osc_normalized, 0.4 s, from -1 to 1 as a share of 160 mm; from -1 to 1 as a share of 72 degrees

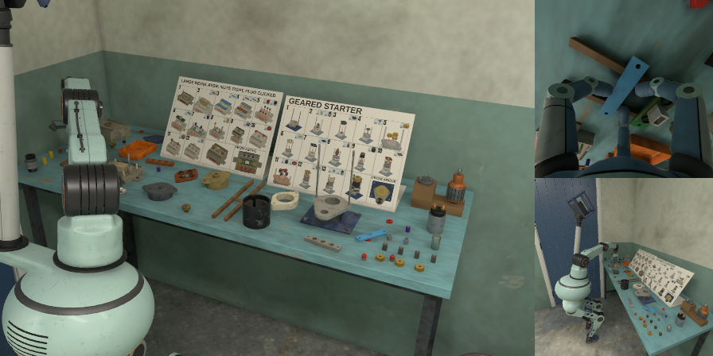R 456 511 12, 0 0 -100, 100 0 0, 35, tips 0 -25 133, 22 13 132, -22 13 132. Base. Camera -833 -809 783, 82 38 -44, 43 -91 1

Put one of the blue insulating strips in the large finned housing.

[0.000, 0.000, 0.000, 0.000, 0.000, 0.000, 0.64, 0.000, -0.016, 0.000, -0.027, -0.019, 0.000, 0.020, -0.008, 0.000, 0.000, 0.000, 0.000]
